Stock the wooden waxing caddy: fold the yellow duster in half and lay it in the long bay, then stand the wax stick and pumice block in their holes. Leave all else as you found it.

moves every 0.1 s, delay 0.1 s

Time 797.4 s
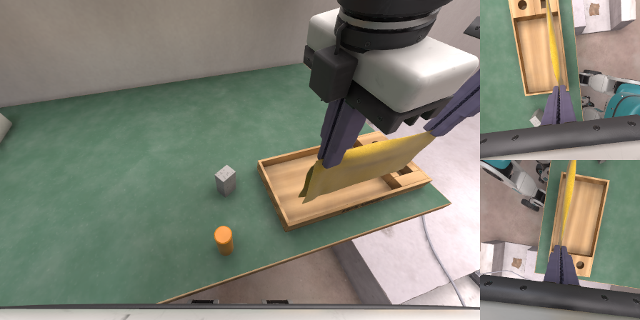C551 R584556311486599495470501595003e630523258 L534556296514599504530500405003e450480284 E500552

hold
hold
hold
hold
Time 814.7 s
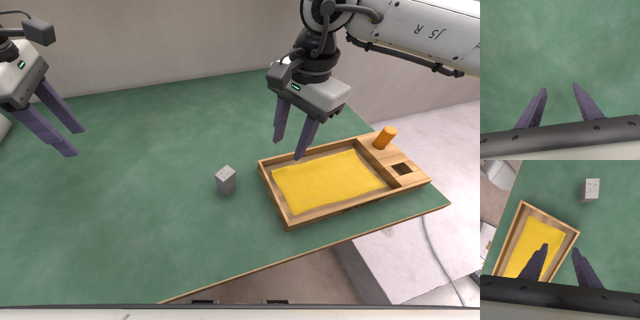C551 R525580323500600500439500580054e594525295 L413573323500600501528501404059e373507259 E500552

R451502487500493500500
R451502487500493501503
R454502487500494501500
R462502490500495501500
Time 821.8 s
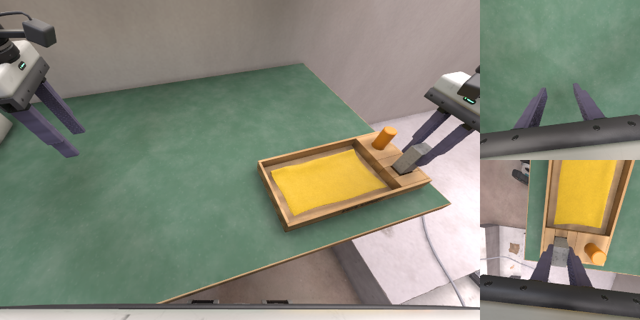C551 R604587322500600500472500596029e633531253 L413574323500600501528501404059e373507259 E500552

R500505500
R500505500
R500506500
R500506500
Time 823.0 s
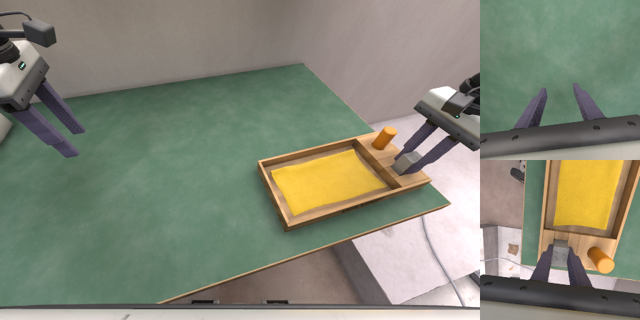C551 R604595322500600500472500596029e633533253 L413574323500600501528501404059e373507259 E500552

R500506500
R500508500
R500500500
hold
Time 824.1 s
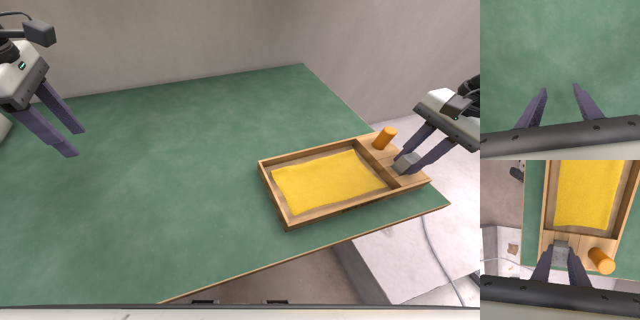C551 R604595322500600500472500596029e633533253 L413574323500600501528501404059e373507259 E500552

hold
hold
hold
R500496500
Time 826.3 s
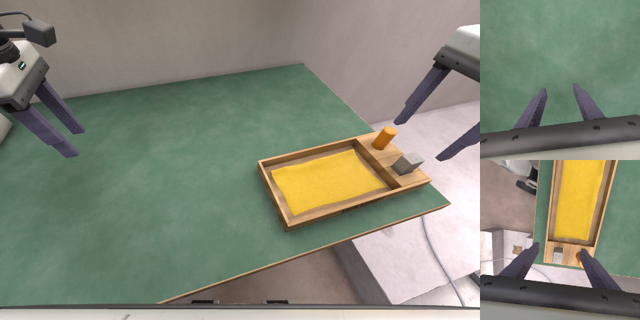C551 R590567317500600500472500596090e630526260 L413574323500600501528501404059e373507259 E500552

done
